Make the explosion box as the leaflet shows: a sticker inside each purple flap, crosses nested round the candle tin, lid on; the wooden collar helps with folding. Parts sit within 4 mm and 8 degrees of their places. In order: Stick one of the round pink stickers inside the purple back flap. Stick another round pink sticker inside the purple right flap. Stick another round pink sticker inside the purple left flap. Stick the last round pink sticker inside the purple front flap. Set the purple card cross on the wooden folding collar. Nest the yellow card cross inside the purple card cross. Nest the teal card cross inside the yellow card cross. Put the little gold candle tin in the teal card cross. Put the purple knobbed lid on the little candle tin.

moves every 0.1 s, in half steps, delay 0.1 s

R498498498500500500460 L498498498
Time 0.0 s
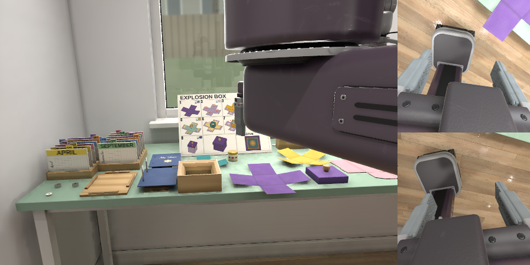C514 R606528417500600500590500543094e606408386 L537544418500600500590500544094e530431376

R497504506500496500500 L491498489
R493510519500490500500 L479500473
R489520539500482500500 L462502455
R484532558500474500500 L444502436
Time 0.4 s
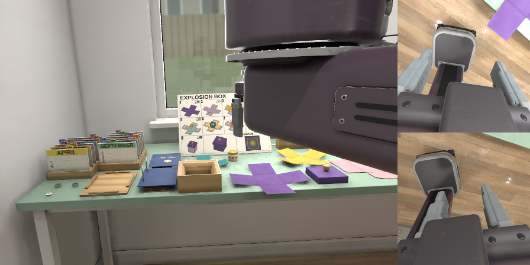C514 R605530421500600500588500548054e605410388 L534544414500600500590500544094e529430375

R480538572502468500500 L435500425
R477540580502464500500 L430500418
R479542582502464500500 L429502414
R479542580502464500500 L429502414
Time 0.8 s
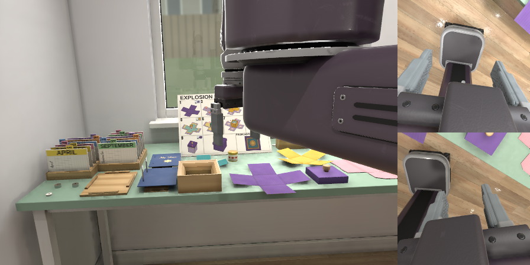C514 R601539438500600499573501569054e603419403 L519545398501600500590499544094e521424370

R480542578502464500500 L428502416
R480538578504466501500 L427502414
R483532564504472501500 L427504414
R488522545502480500500 L428504416
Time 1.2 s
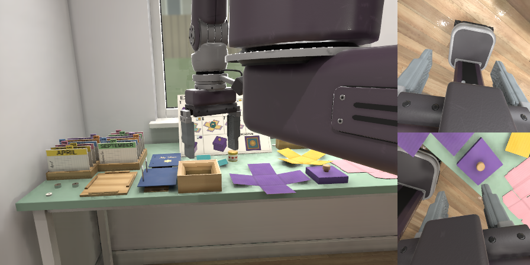C514 R596548455500600499553501585054e600432415 L503546379501600501590499544094e509421363

R493512525502488500500 L428502416
L429502414
L428502416
L426500420
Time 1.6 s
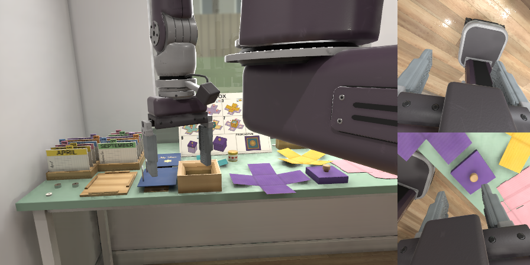C514 R595551460500600499546501589054e599438419 L485548358500600500590500544094e489421353

L424498421
L424496421
L425496424
L427498424
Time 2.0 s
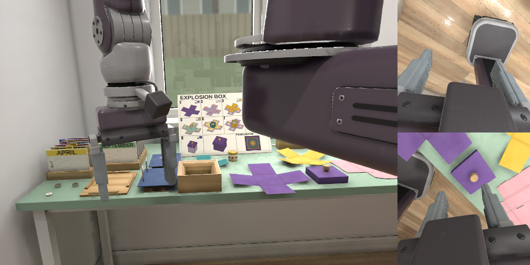C514 R595551460500600500546500589054e599438419 L471549343501600501590499544094e478422340

L438496435
L452496453
L469494474
L485494490e520500488
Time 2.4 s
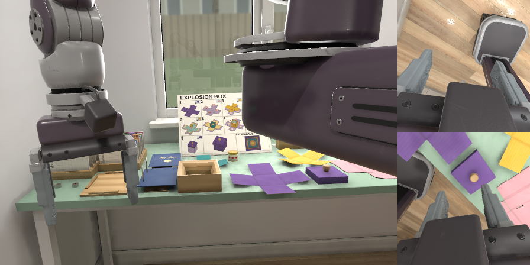C514 R595551460500600500546500589054e599438419 L460549330501600500590499544094e468422328

Le525502495
Le523502495
R502498498 Le521504495
Le519504494
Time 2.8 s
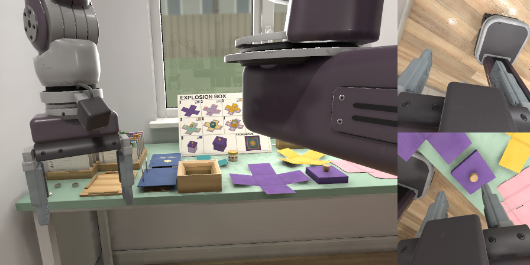C514 R595551460500600500546500589054e599438419 L459549330500600500590500544094e468422327

Le519504494
R502496498 Le519504494
Le519504494
Le519504494
Le519504494
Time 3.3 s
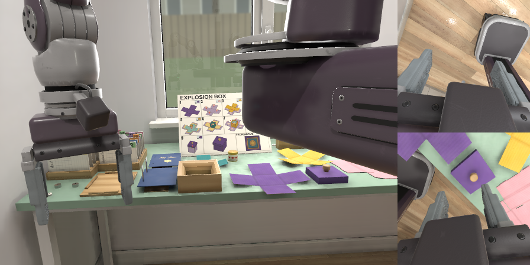C514 R595551460500600500546500589054e599437419 L459548330500600500590500544094e468422327

Le519504494
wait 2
B501499500
B506495500
B515488500
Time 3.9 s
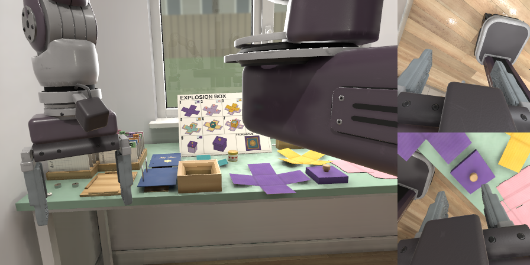C514 R595550460500600500546500589054e599437419 L459549330500600500590500544094e468422327

B526481501
B535474501
B541469501
R501502504 B546465501
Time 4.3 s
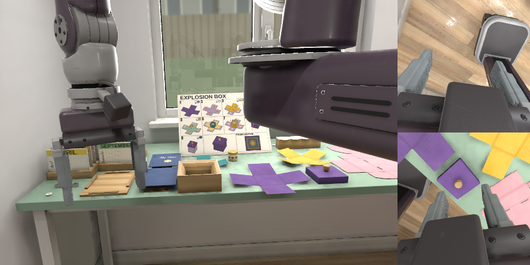C514 R598550475500600500546500589054e602438432 L462549345500600500590500544094e471422340

B549463502
B549463502
B547465501
B542468501
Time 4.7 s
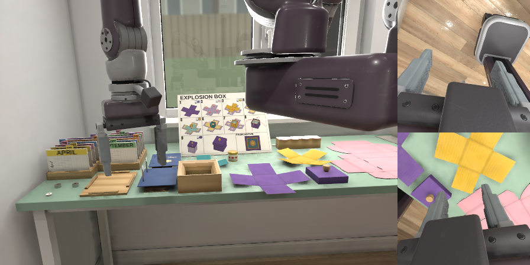C514 R602551503500600500545500589054e606437458 L467549372500600499589500545094e476422366

B536473501
B528479501
B518486500
B508494500
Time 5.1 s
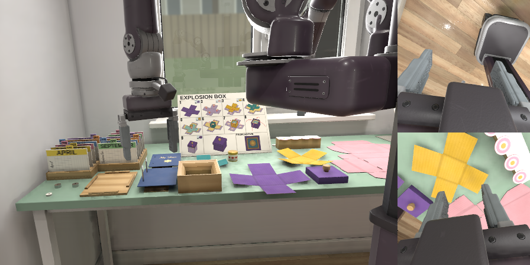C514 R606551521500600499545501589054e610437478 L471548390500600499589501545094e480422385

hold
hold
hold
hold
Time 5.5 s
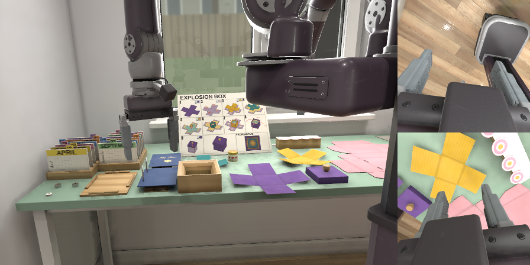C514 R606550521500600500545500589054e610437480 L470548390500600500589500545094e480422387

hold
hold
hold
hold
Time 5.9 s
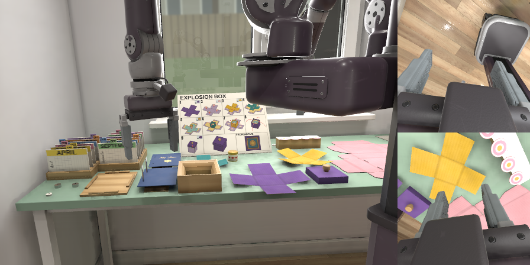C514 R606551522500600500545500589054e610437481 L470549391500600499589500545094e480422388

hold
R497508508500498500500
R493520519500494500500
R487534533500488500500
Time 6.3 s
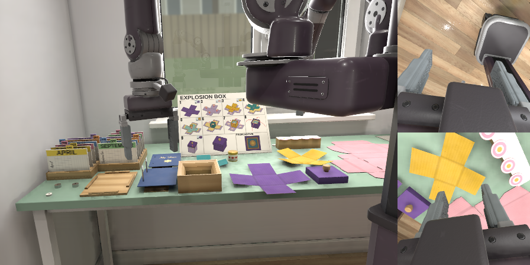C514 R605552523500600500544500590054e610438481 L470549390500600500589500545094e480422388

R484544542500484500500
R481552550502484500500
R480556556502482500500
R480556554502482500500
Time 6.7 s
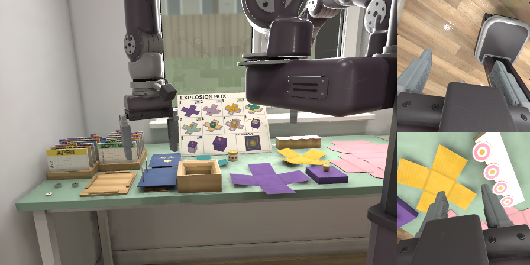C514 R601563533500600499533501594054e607451487 L470549390500600500589500545094e480422388

R481550546502484500500
R485536534504488501500
R490522525504492503500
R496510512
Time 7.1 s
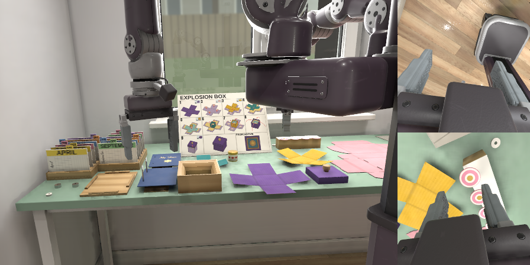C514 R597572542500600499523501597054e605467492 L470549390500600500589500545094e480422387

hold
R502498500
hold
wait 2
R500516502502500498494
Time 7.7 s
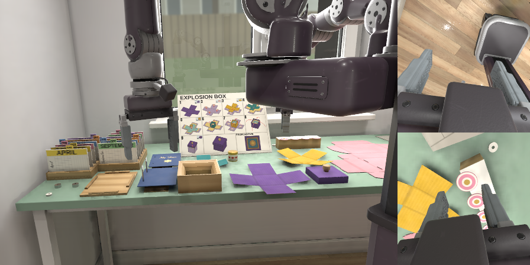C514 R597573544500600500522500598054e605470492 L470549390500600500589500545094e480422387

R499532504
R501540504504498499500
R501540506506498499500
R500532502
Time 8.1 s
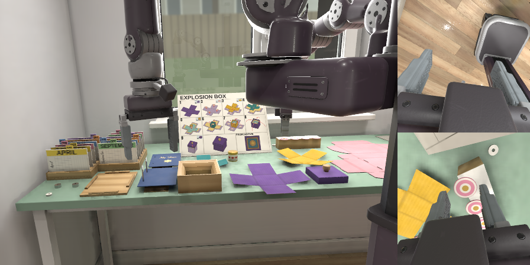C514 R597579545501600502521498598048e604476492 L470549390500600500589500545094e480422387

R500520500
R502508498
hold
hold
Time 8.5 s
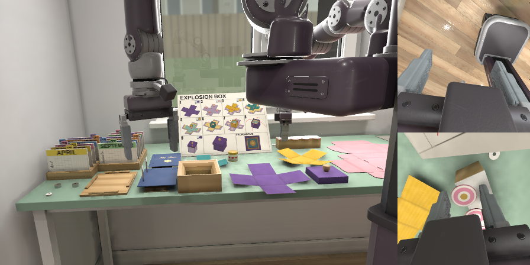C514 R597584545501600504521496598048e604481492 L470549390500600500589500545094e480422387

R502502498
R502500498
R502500498500502500489
hold
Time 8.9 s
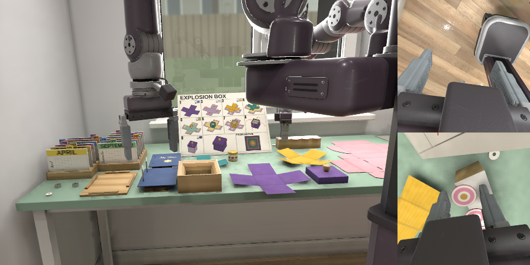C514 R597584545501600504521496598047e604480492 L470549390500600500589500545094e480422388

hold
hold
R501500496498500500496
hold
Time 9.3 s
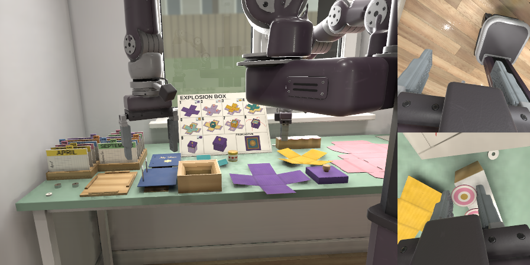C514 R597584545501600504522496597039e604480492 L470549390500600500589500545094e480422388

R501500494500500500500
R502502486504498499500
R503504476508498497500
R503508478517500496500
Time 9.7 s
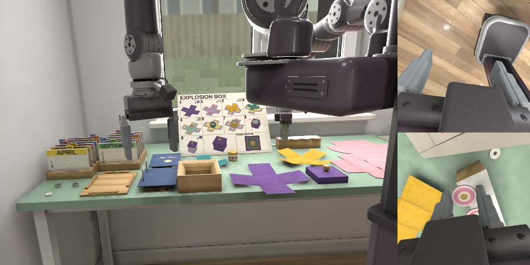C514 R597584544502600507521493597039e604479492 L470549390500600500589500545094e480422388

R502510486519500495500
R499494492510500497500
R497476490
R482460473
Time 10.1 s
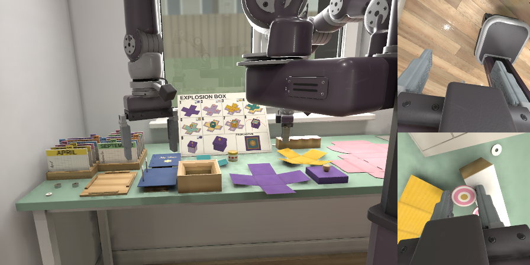C514 R597583542504598518521482596039e602473490 L470549390500600500589500545094e480422388

R465460445496500499500
R452474427494500501500
R445490415492500503500
R442498411490500503500
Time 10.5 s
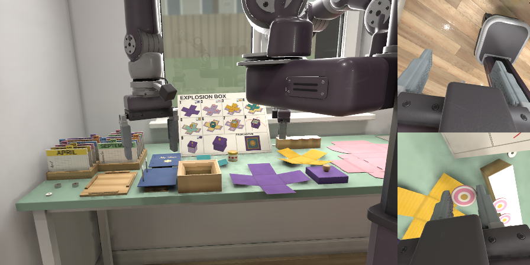C514 R588577529503599515521484596039e597462486 L470549390500600500589500545094e480422387

R442500411490500503500
R442500411490500503500
R442500411492500503500
R442498409492500503500
